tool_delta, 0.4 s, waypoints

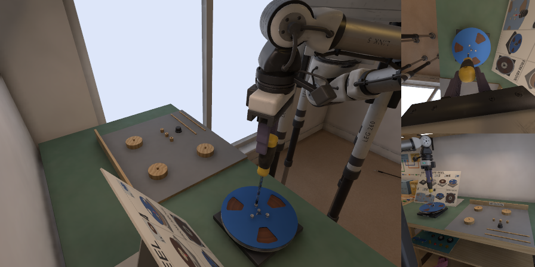R 128 282 394, 1 100 1, -57 1 -82, 31. Camera 520, -1 55 84, 100 1 0

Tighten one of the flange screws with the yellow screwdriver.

R500500505500500499491
